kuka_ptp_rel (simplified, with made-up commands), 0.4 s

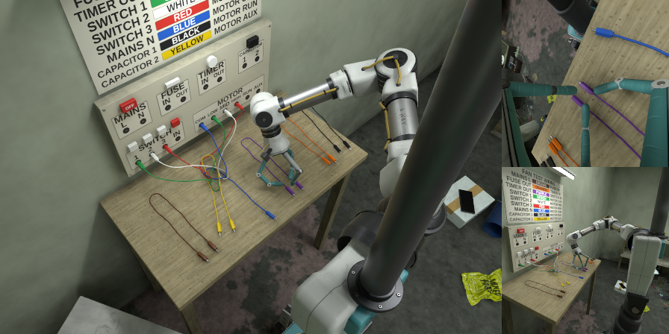R joints 111 52 -122 113 118 -85 55, 402 -263 16, -52 3 -85, 85 -5 -52, 33, tips 0 -23 168, 20 12 167, -19 12 168. Torso joints 287. Base. Camera -17 295 1036, 44 -41 -80, -66 -75 1

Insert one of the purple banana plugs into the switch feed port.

PTP_REL {A1 -0.23, A2 -0.05, A3 -0.34, A4 0.11, A5 -0.15, A6 0.60, A7 0.20}
GRIP(32.0)
SET_thumb({thumb_x 0.0, thumb_y 0.9, thumb_z 0.0})
SET_index({index_x -1.1, index_y -0.5, index_z -0.1})
